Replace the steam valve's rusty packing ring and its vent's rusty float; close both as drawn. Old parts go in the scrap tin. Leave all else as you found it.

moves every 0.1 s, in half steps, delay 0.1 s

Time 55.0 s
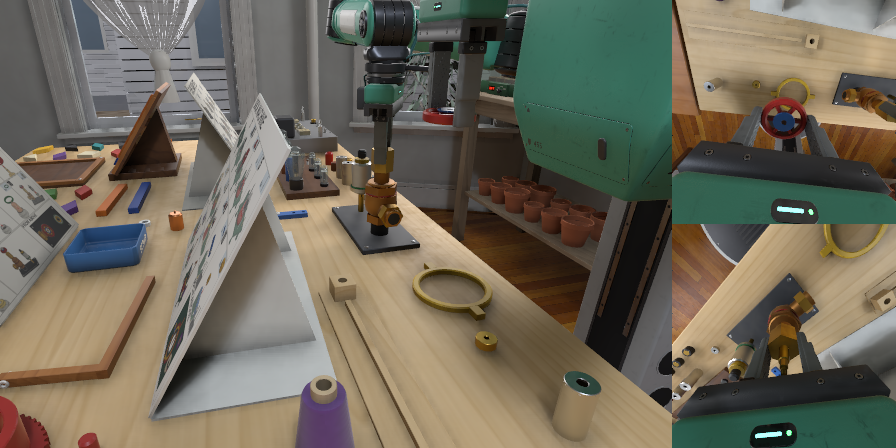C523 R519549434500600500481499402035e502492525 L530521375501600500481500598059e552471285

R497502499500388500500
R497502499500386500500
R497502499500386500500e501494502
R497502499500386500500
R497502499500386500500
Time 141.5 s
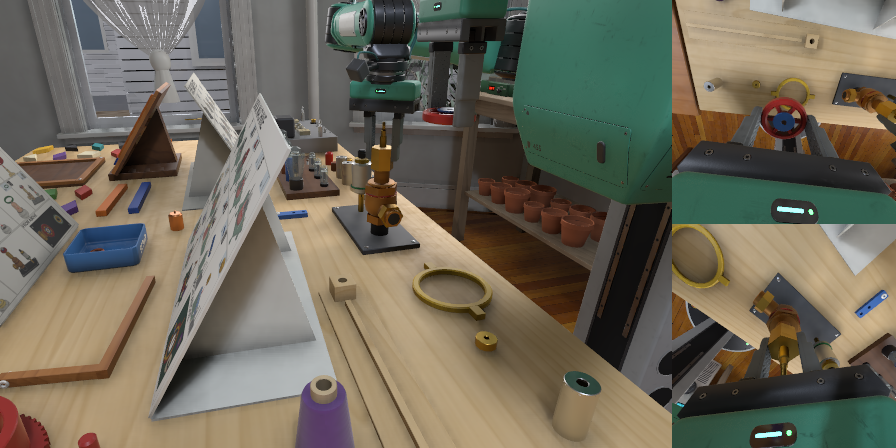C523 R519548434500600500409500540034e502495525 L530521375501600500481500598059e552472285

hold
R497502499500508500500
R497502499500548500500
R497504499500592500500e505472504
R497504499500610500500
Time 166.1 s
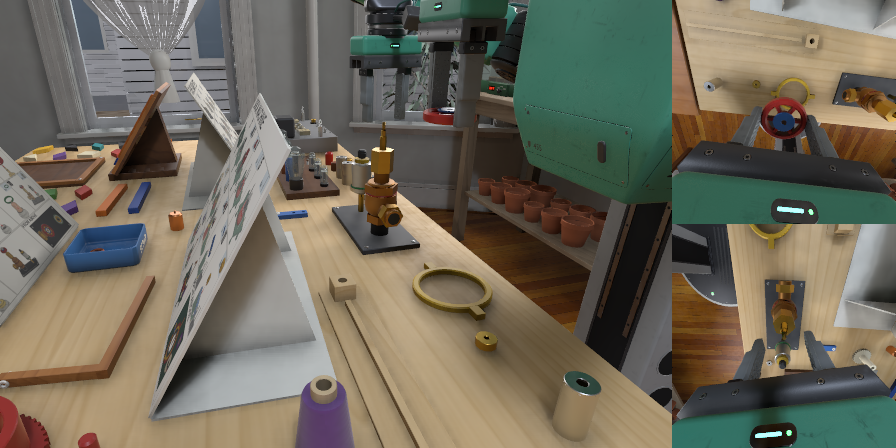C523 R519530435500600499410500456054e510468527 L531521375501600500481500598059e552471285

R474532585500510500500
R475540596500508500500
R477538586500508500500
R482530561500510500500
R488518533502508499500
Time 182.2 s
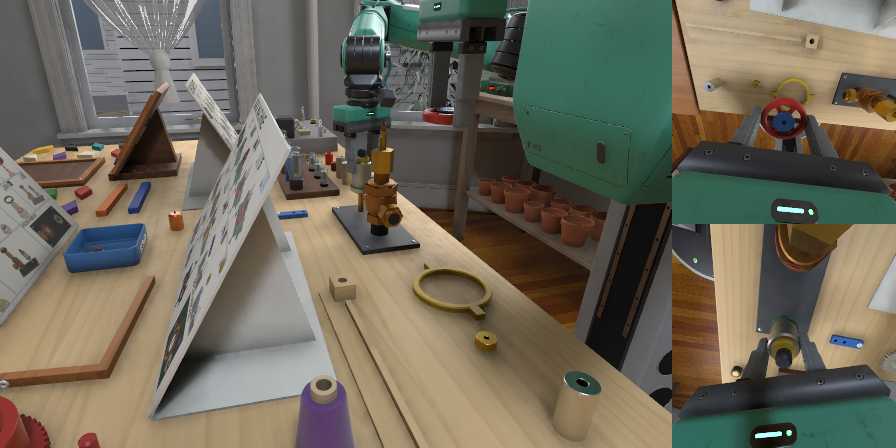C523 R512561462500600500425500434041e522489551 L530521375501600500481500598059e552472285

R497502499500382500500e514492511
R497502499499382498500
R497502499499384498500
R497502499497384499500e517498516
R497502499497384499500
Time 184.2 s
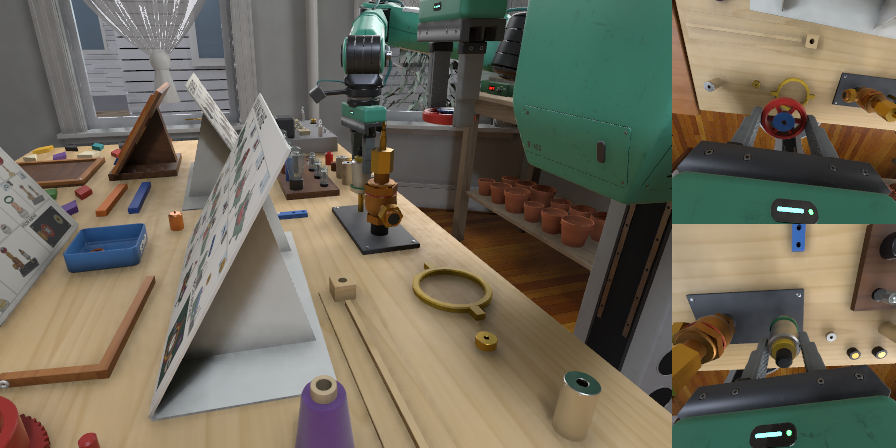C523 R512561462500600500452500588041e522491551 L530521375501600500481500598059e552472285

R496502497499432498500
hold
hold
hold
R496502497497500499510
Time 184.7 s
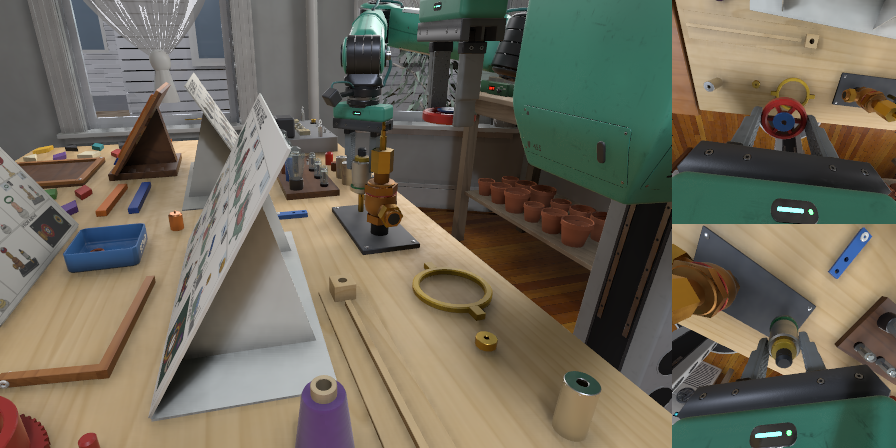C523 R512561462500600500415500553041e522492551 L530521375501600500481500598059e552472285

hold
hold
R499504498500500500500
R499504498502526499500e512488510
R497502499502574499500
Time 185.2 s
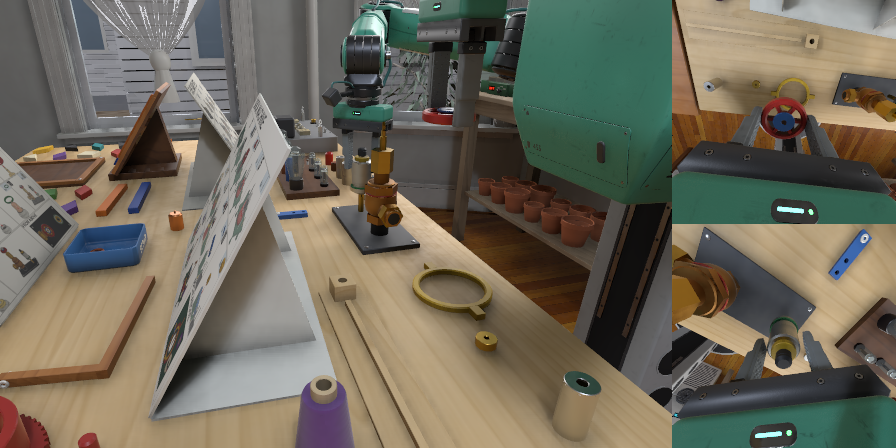C523 R512561462500600500416500555051e522492551 L530521375501600500481500598059e552472285

R497500499500606500500e516490510
R499502498500616500500
R499502498500618500500
R497504499500616500500e515492512
R497504499500616500500
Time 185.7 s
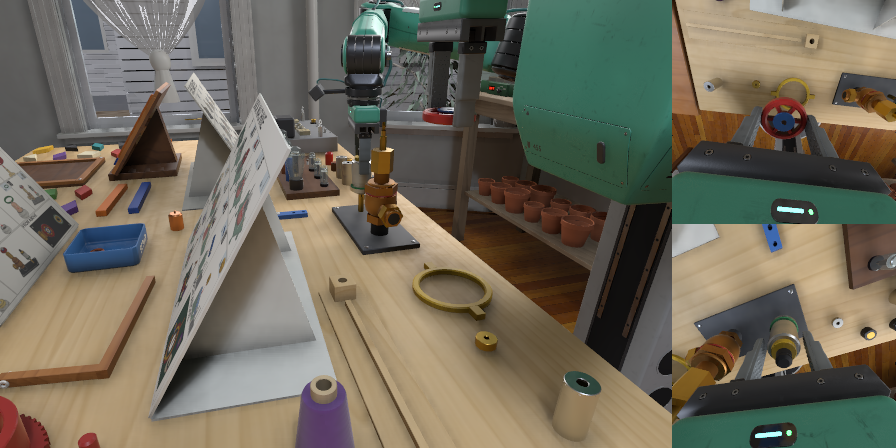C523 R512561462500600500503500600051e522491551 L530521375501600500481500598059e552472285

R496502497502616499500
R497502499501616497500e514492511
R497502499500616500500
R499502498500616500500e516492514
R499502498500618500500
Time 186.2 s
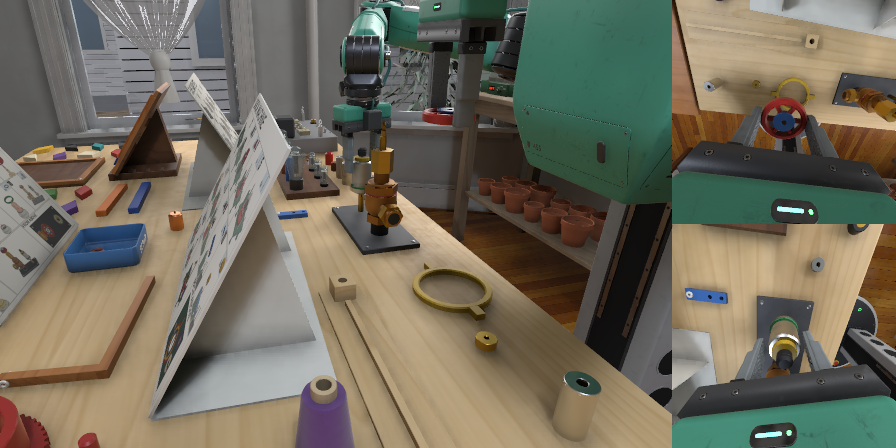C523 R512561462500600500591500541051e522491551 L530521375501600500481500598059e552472285

R496502497502618499500e514492513
R496502497502616499500
R496502497500588500500
R499502498500542500500
R499502498500510500460
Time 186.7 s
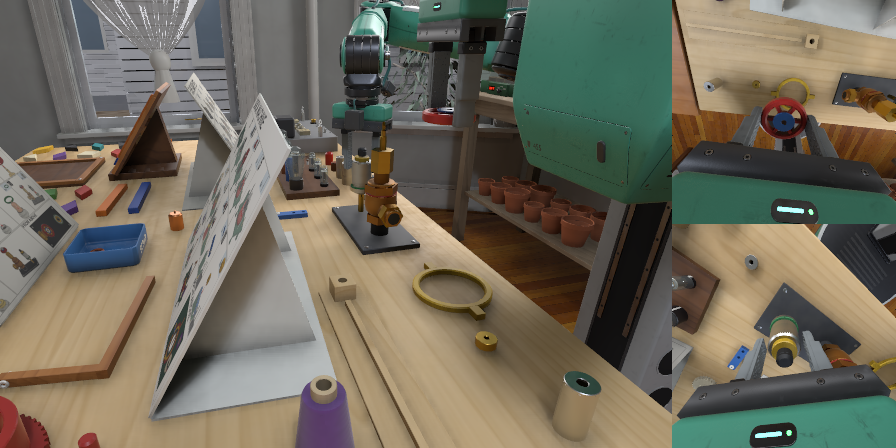C523 R512561462500600499586500449051e522491551 L530521375501600500481500598059e552471285

R497504499500500500460
R497504499500500500460
R497504499502500499490
R497504499500472500490e514490511
R497504499500424500490
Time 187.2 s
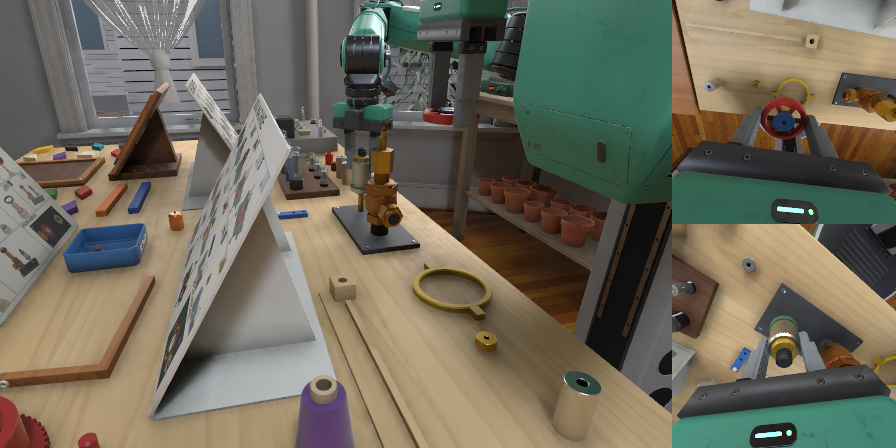C523 R512561462500600500586500450041e522491551 L530521375501600500481500598059e552471285

R497504499500394500500e514490509
R497504499500384500500
R497504499500382500500
R497504499500382500500e514498515
R497504499499382498500
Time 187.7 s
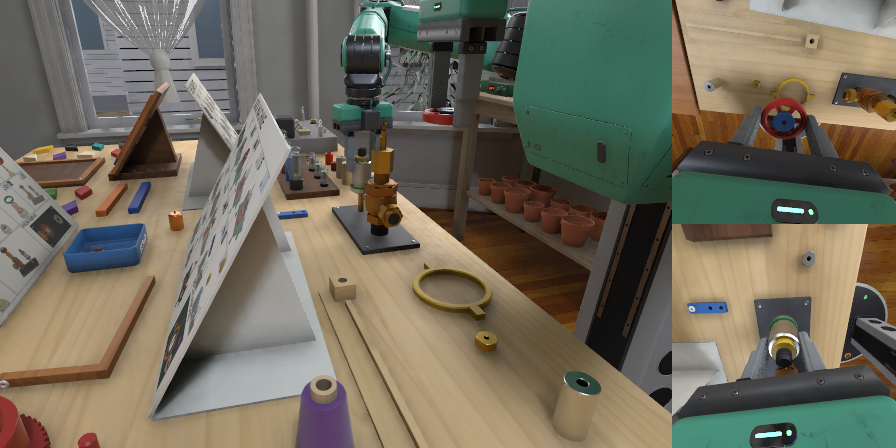C523 R512561462500600500588500547041e522490551 L530521375501600500481500598059e552472285

R497504499499382498500e515494512
R497504499497384499500
R497504499497384499500
R497504499500382500500e514496513
R497504499500382500500
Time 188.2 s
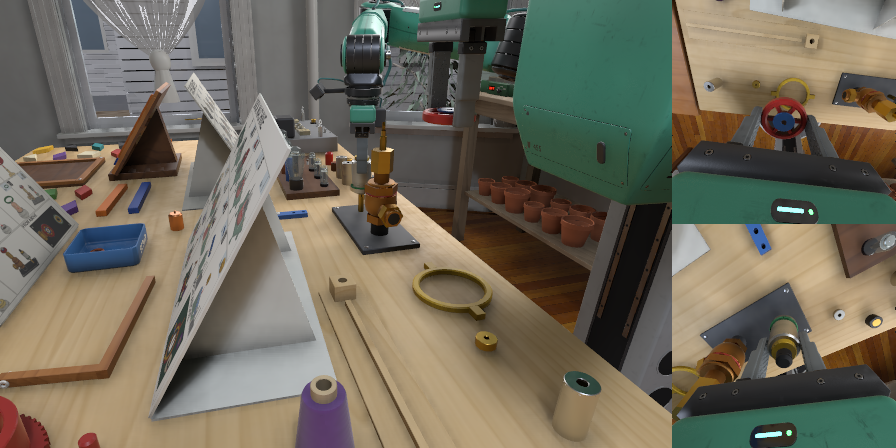C523 R512561462500600500496500600041e522491551 L530521375501600500481500598059e552472285

R497504499498384501500e516494510
R497504499497384499500
R497500499499410498500
R496498497500458500500
R496496497500490500500
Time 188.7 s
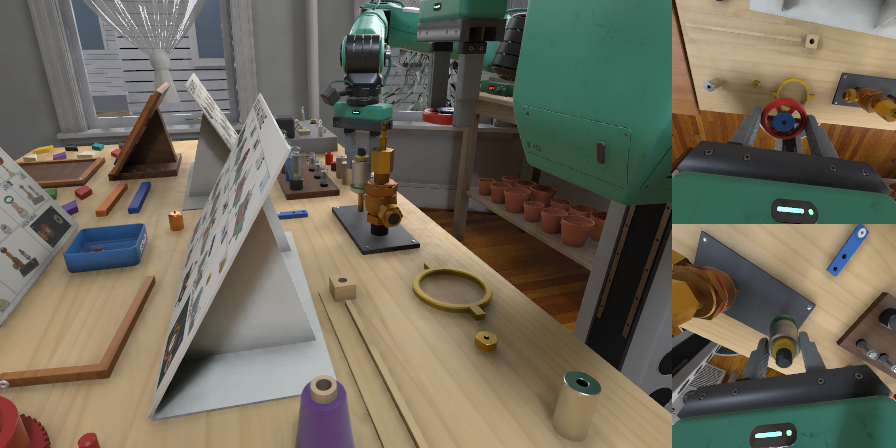C523 R512561462500600500416500554041e522491551 L530521375501600500481500598059e552472285

hold
hold
hold
R499480498
R499458498
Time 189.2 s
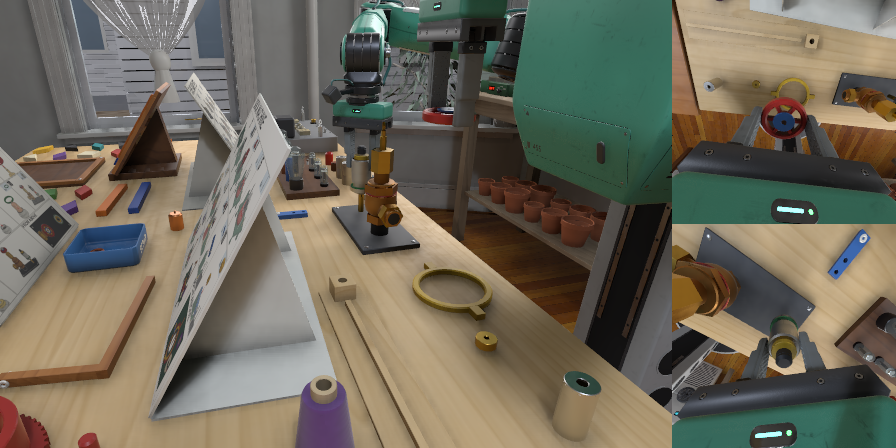C523 R512559462500600500415500552041e522491551 L530521375501600500481500598059e552472285

R496450497500502500500e523466513
R490456494500506500500
R474464480502514499500 L497502499
R452470464502520499500
R429480449500522500500
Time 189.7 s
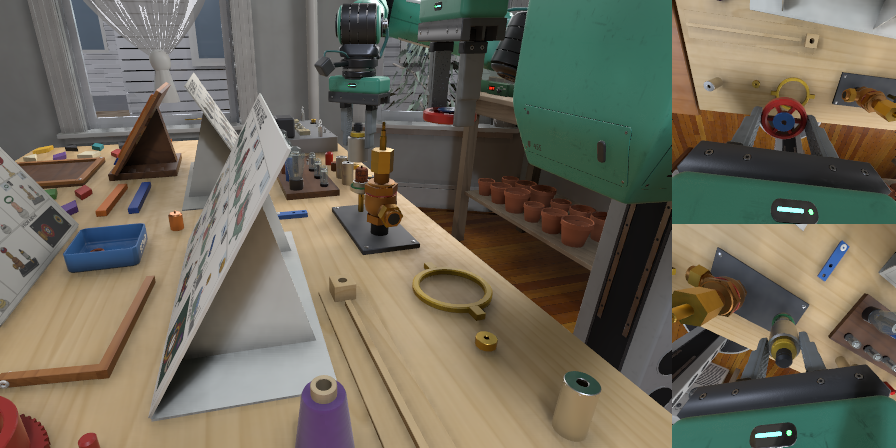C523 R508547459500600500419500559041e522485550 L531521375500600500481500598059e552471285

R418496441500522500500
R425524446500522500500e466488457
R441550456498522501500e475496464
R461576473498520501500
R480594488500516500500
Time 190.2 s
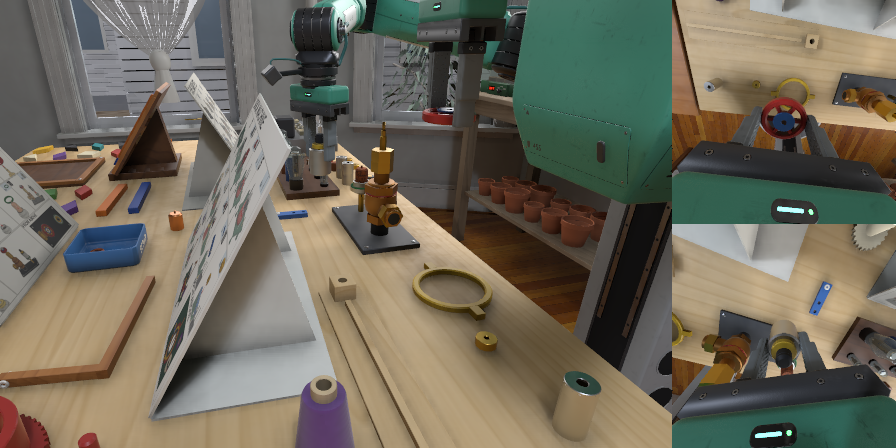C523 R490553446501600500433500574041e510484535 L530521375501600500481500598059e552471285

R491600496498510501500
R498594496e499530507
R499574498e501516502
R499552498
R497534499
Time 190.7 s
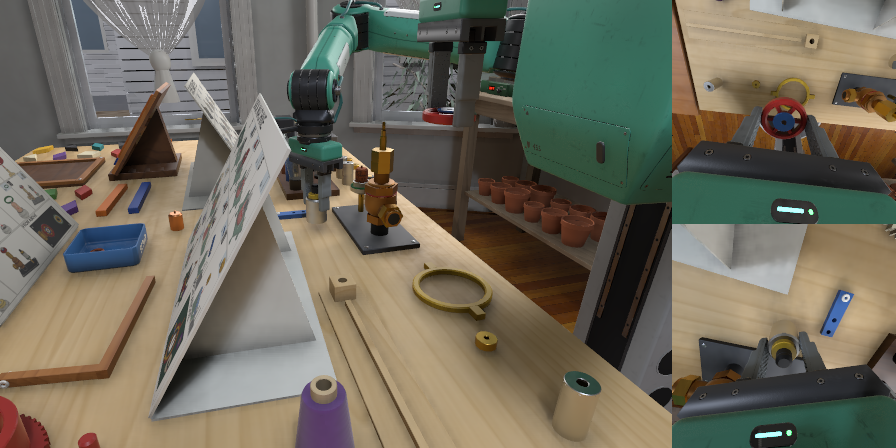C523 R489576445500600499438501578041e505494530 L530521375501600500481500598059e552472285

R498522501
hold
hold
R497508499502500499515
hold
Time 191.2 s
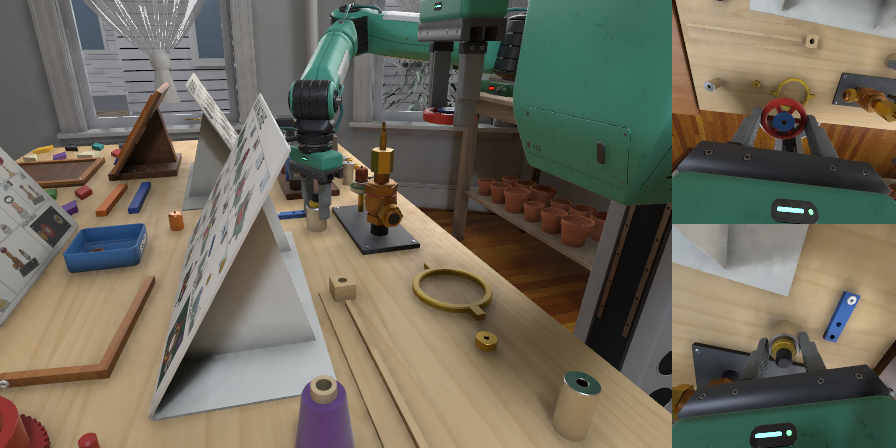C523 R489579445500600500438500578041e505496530 L531521375501600500481500598059e552472285

hold
hold
R499486498
R497460499
R498436501
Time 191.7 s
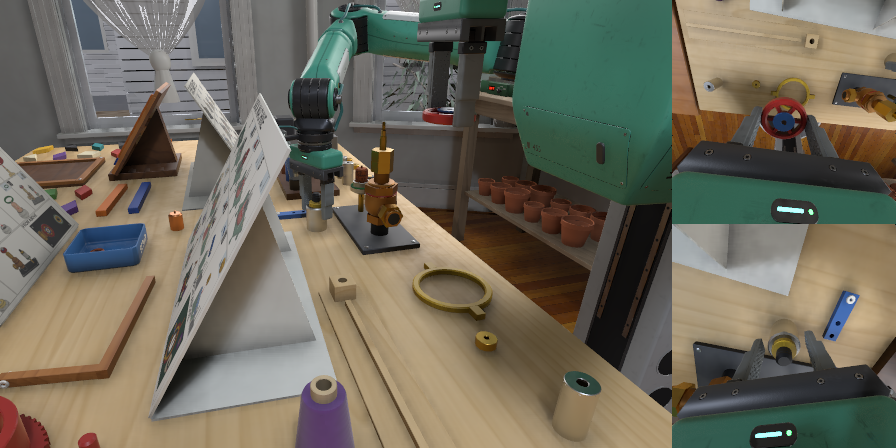C523 R489577445500600500438500578056e504496530 L530521375501600500481500598059e552472285

R502416504
R518412513500500500484e535444538
R542424530
R566448549
R584474563
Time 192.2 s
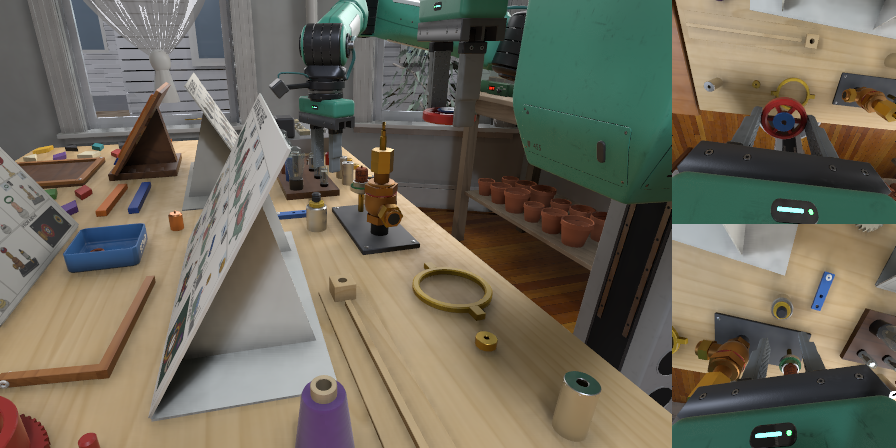C523 R496555450499600500438500578040e511486537 L531521375501600500481500598059e552471285

R579500558
R557526540
R530542523e533510535
R511548508e517506516
R502540499
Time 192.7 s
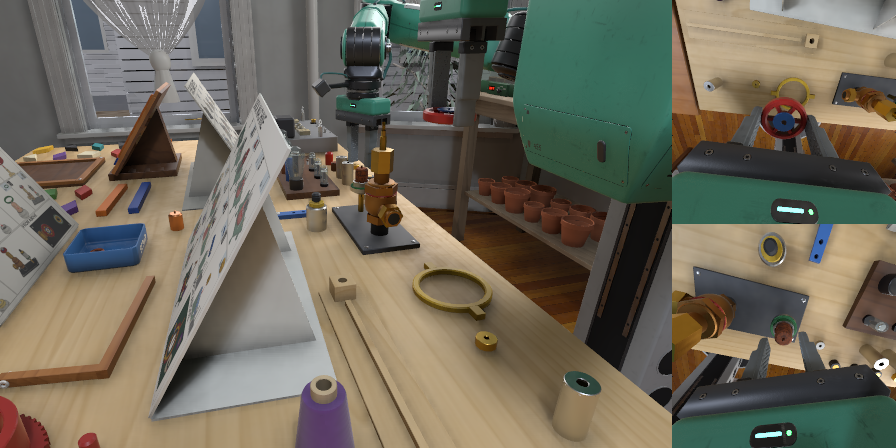C523 R512559462499600500438500578040e523489551 L530521375501600500481500598059e552471285

R498526496
R496516497
R497510499
R497506499500500500460
hold
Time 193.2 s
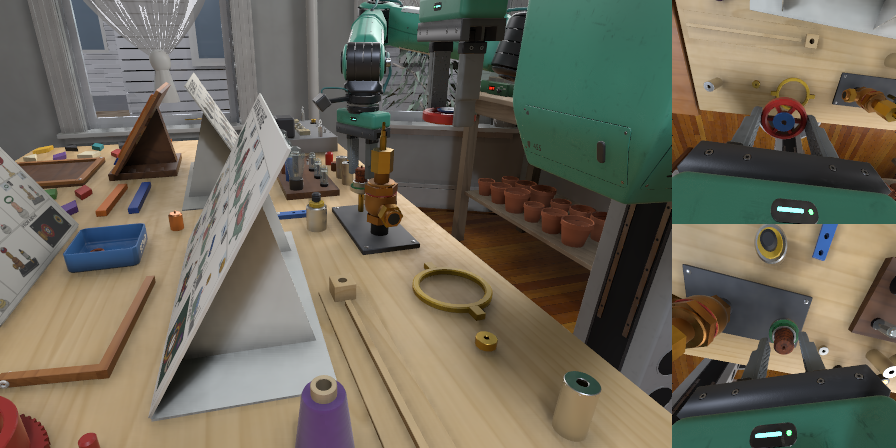C523 R512564462500600500438500578036e522491551 L530521375501600500481500598059e552471285

hold
hold
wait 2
R496486500
R489468501
R466456508
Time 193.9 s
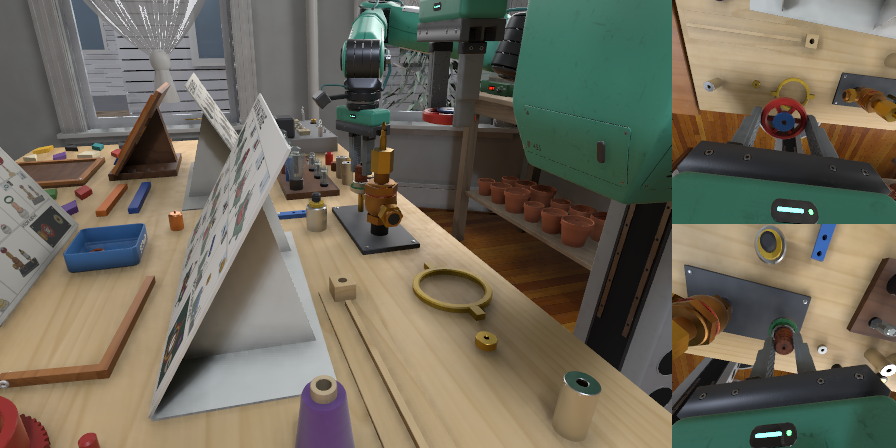C523 R511561462499600500438500578025e522491551 L530521375501600500481500598059e552472285

R440446515501506497500
R418440515502536495500
R403438509504568495500e505466497
R397442497504586494500e493460481
R395448484503594492500e486458473
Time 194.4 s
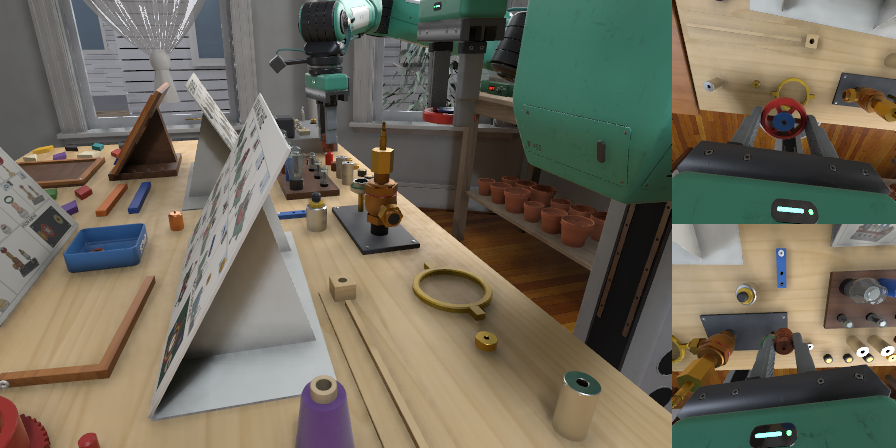C523 R492545466503600501470500595025e522485550 L530521375501600500481500598059e552471285

R391456473501598493500e479462464
R390464462501598493500e474470459
R390474453498598492500e472476454
R388484445496598493500e475474452
R390494440495598496500e476478449
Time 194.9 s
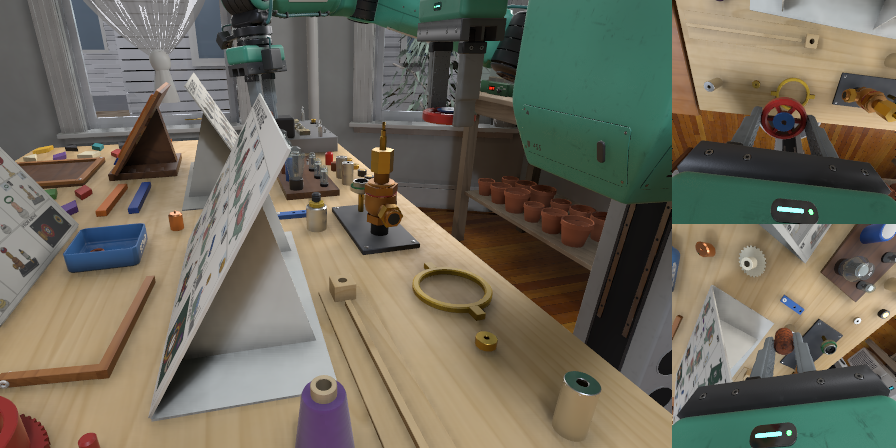C523 R463534456510599493560499580025e511478534 L530521375501600500481500598059e552471285

R392502434495598498500e478480448
R392510430493600499500
R391518428491600500500
R390530431492598502500
R391538432493598504500
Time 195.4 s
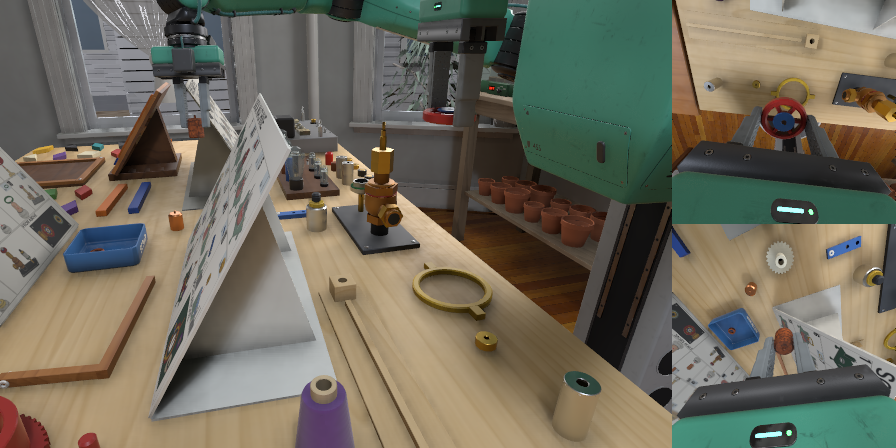C523 R434535438500598480600499498025e499478511 L530521375501600500481500598059e552471285

R393548436494600505500e486496438
R394556442494598505500e488496429
R402568454495584507500
R412576464497566508500
R437572478499536507500
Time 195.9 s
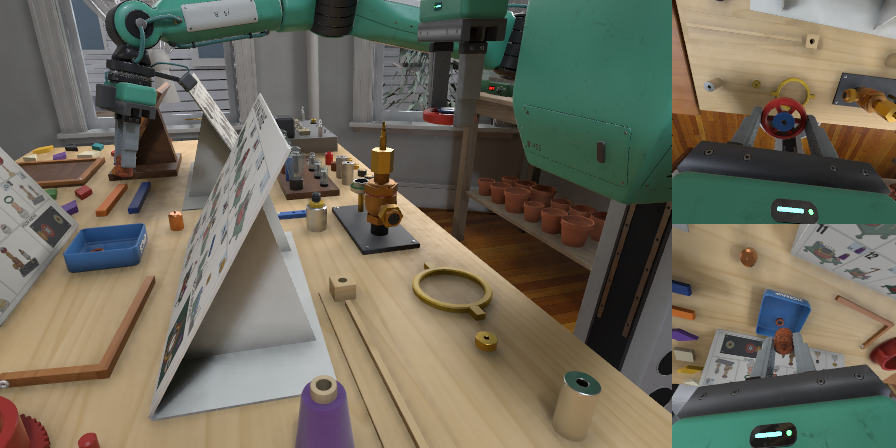C523 R408549423480596483563499422025e492487484 L530521375501600500481500598059e552471285

R463556490502510504500
R479532499501502502500
R488514499
hold
hold
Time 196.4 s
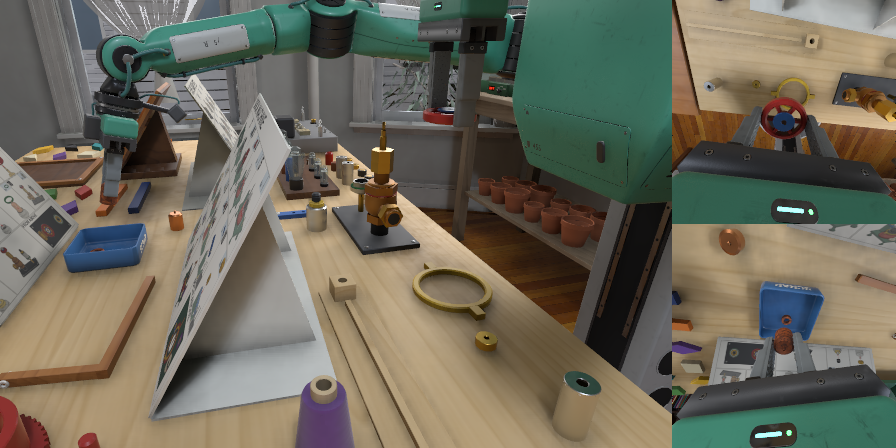C523 R402558421476596485554500416025e491496474 L531521375501600500481500598059e552471285

R487530497
R487558497
R487578497
R488580499
R490566498
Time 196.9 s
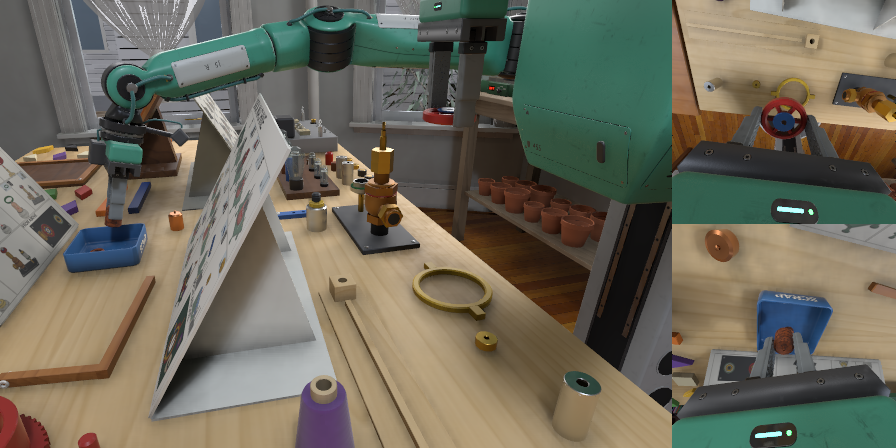C523 R402571421477596485554500416025e490502473 L530521375501600500481500598059e552471285

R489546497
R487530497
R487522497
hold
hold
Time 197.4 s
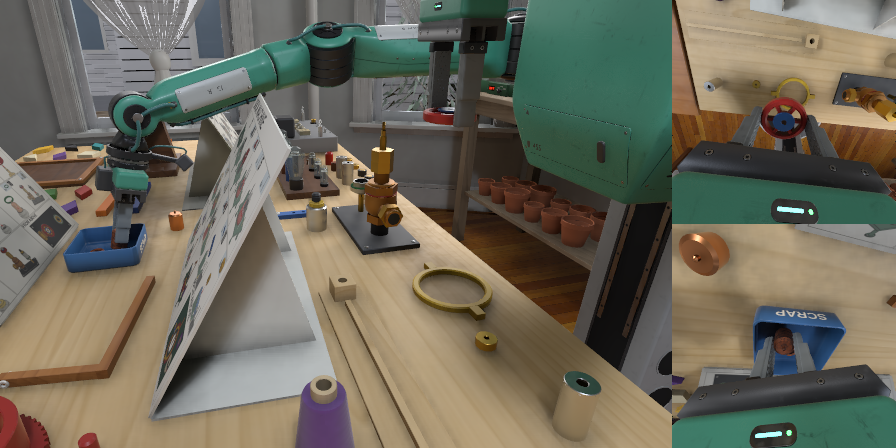C523 R402580421476596485554500416025e490509471 L531521375500600500481500598059e552471285

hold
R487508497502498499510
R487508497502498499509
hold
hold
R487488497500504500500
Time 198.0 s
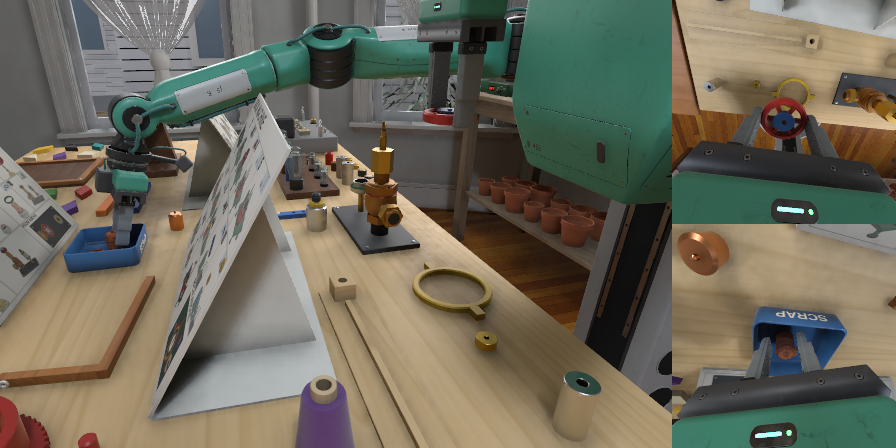C523 R402581421477596485555500416034e491509470 L530521375501600500481500598059e552471285

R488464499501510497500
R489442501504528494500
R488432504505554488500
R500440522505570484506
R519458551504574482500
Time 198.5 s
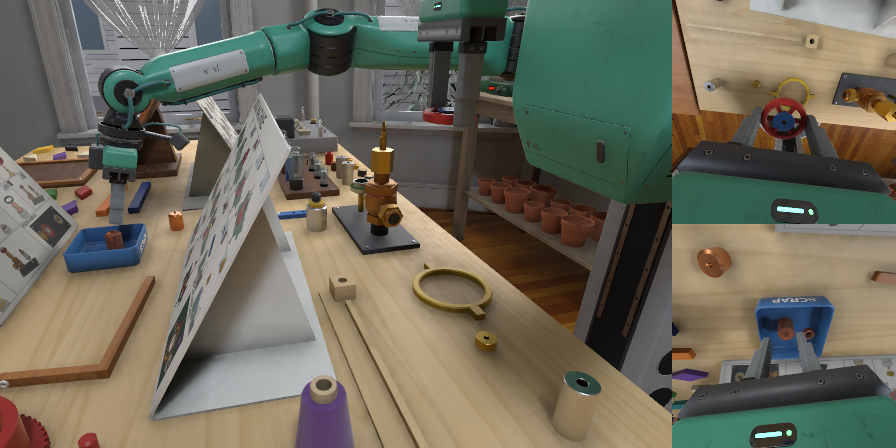C523 R403568422479597492534499406034e491502468 L531521375501600500481500598059e552471285

R536474578502576481500
R550486593499576480500
R550496589497574481500
R538502566494574483500e516450604
R520504535494558485500e517470577
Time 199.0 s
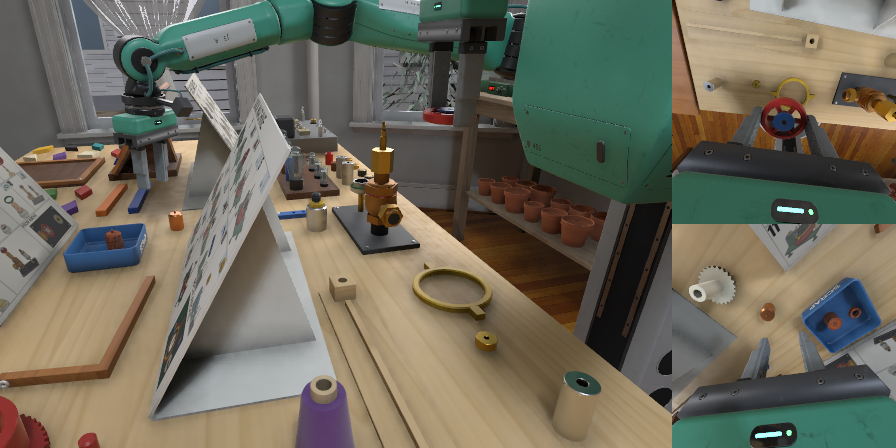C523 R415561442493600502463500407040e492489486 L531521375501600500481500598059e552471285

R504504512498528492500
hold
hold
hold
hold
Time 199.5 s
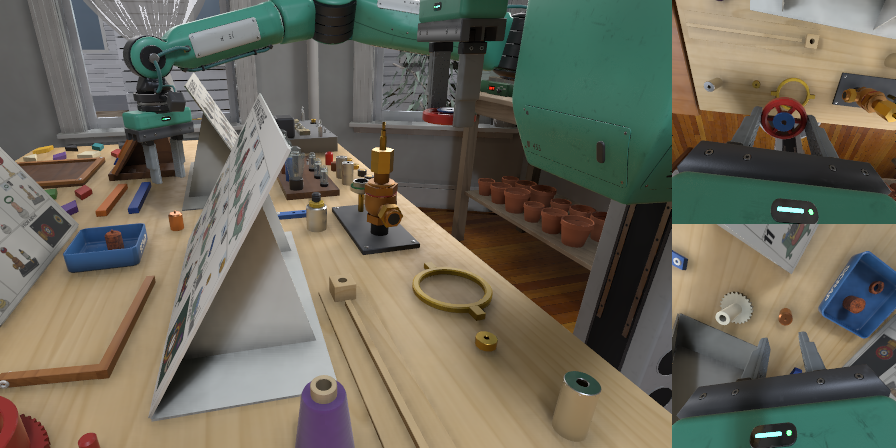C523 R418561447500600500440500420040e492489491 L530521375501600500481500598059e552471285

hold
R491506500
hold
hold
hold
R494528492
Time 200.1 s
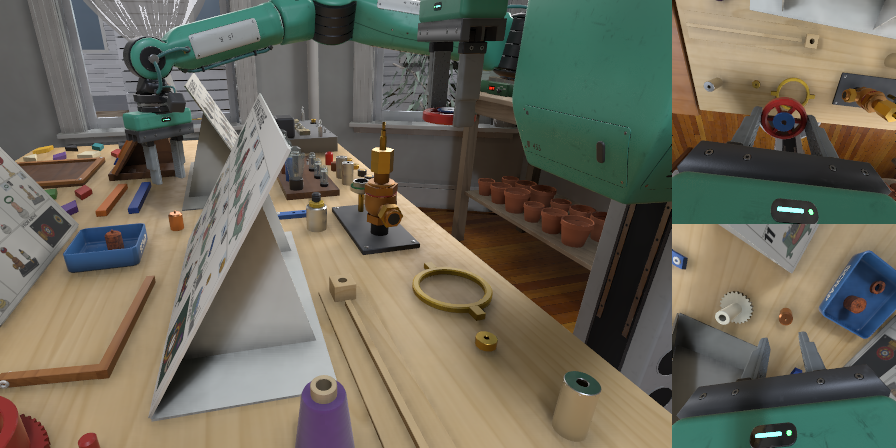C523 R418561447500600500440500420040e492490491 L530521375501600500481500598059e552471285

R495556487
R493574490
R492578497
R493564499
R493542499
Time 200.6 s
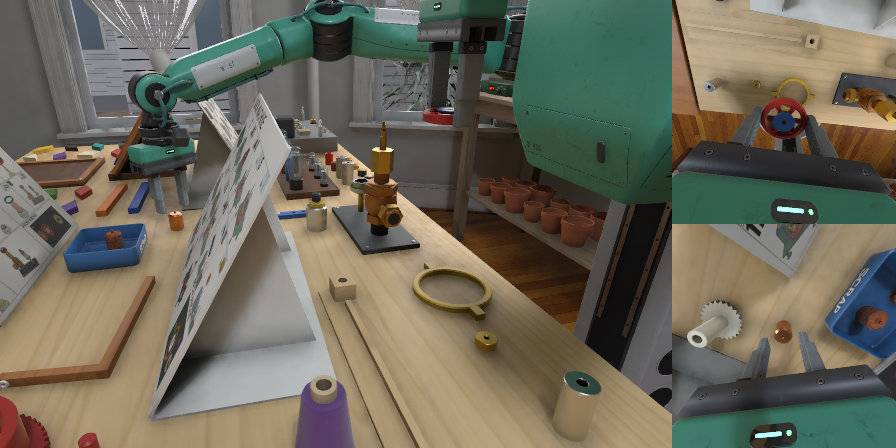C523 R418577445501600500440501420040e491497489 L530521375501600500481500598059e552471285

R491526500
R491518500
R493512499
R493508499
hold
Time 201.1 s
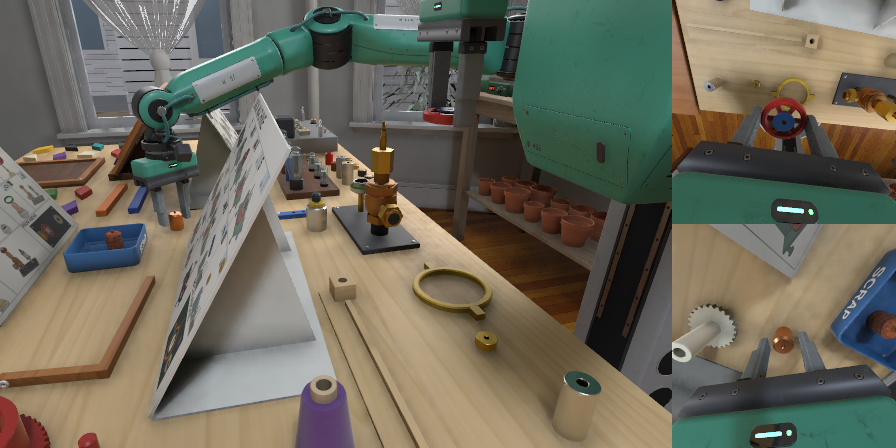C523 R418582445500600500440500420040e491501488 L530521375501600500481500598059e552471285

R491506500500500500460
hold
R492504497
hold
hold
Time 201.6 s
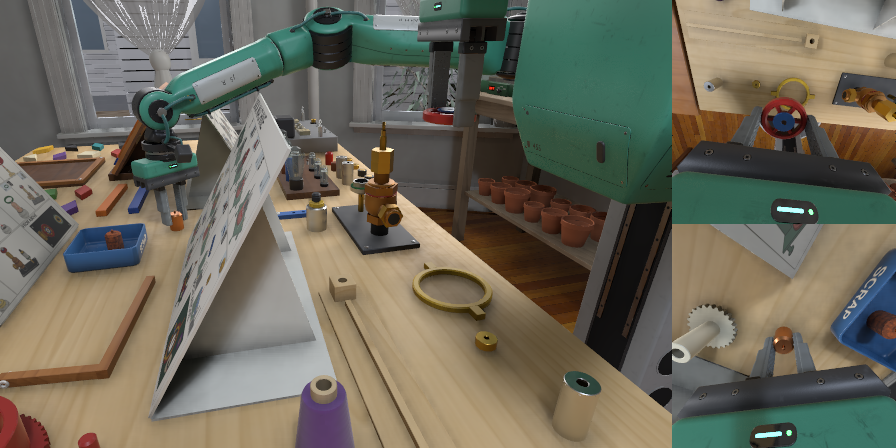C523 R418582445500600500440500420025e491502488 L530521375501600500481500598059e552471285

hold
R493476499
R493446499
R492418502
R496400500
R510388502499500498500
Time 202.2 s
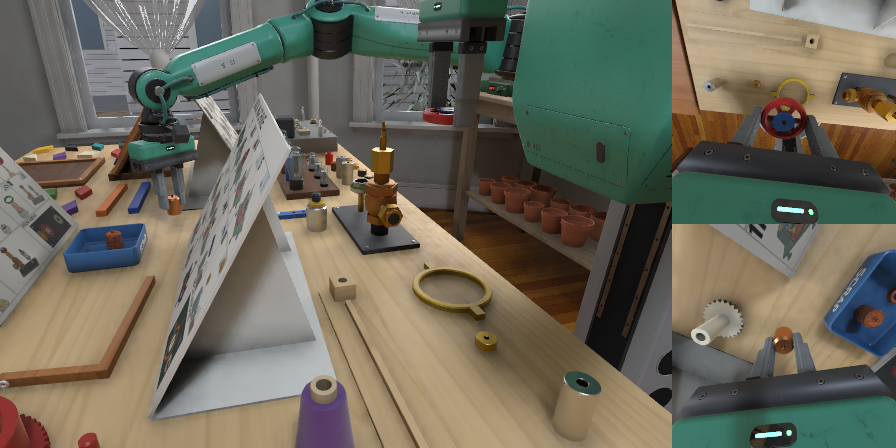C523 R418571446500600500440500420025e491495490 L530521375501600500481500598059e552471285

R530390505e534392570
R556402512e546390589
R582420516e558394603
R599438519
R607454519
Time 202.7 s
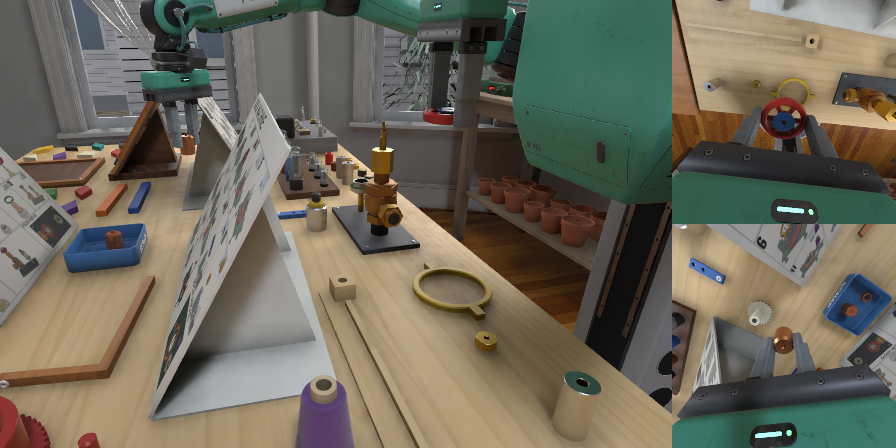C523 R431542448499600500440499420025e498473504 L530521375501600500481500598059e552471285

R612468521
R617478521
R621488521
R621496521e567488596
R621506521e565502592
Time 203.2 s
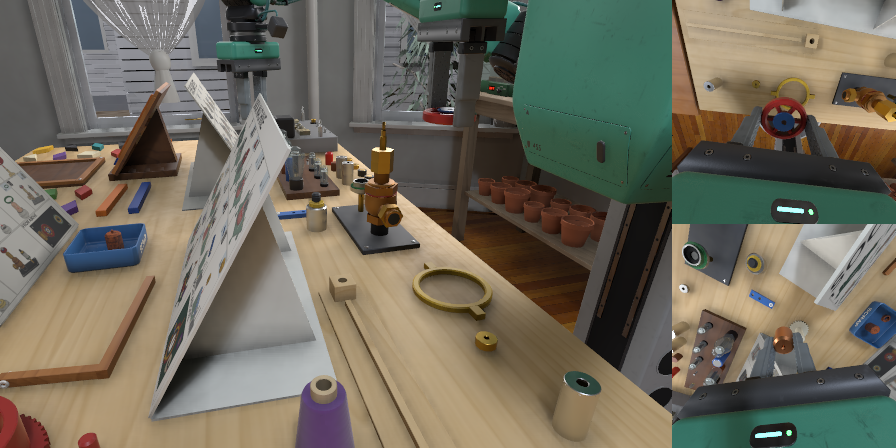C523 R464533454499600500440499420025e513462526 L530521375501600500481500598059e552471285

R619514522e567498582
R618524520
R616534519
R606552518
R591566514e531540552
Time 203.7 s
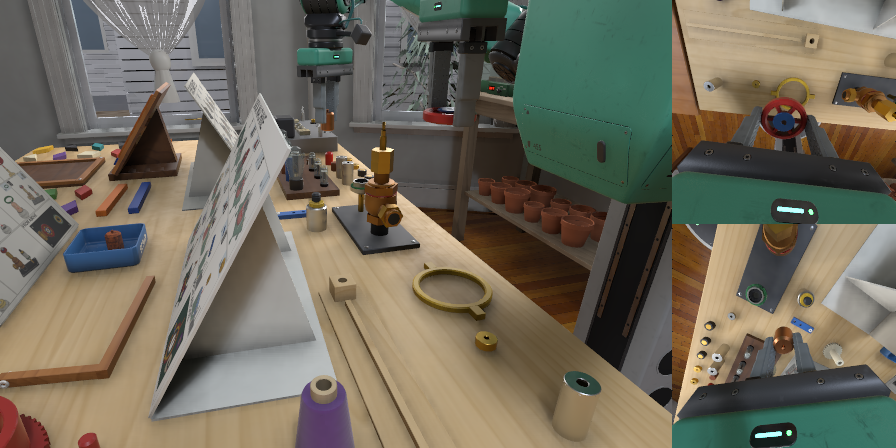C523 R497537460499600500440499420025e525465544 L531521375501600500481500598059e552471285

R558564508e518544540
R524552503e512526523
R506530499
R501510497
hold
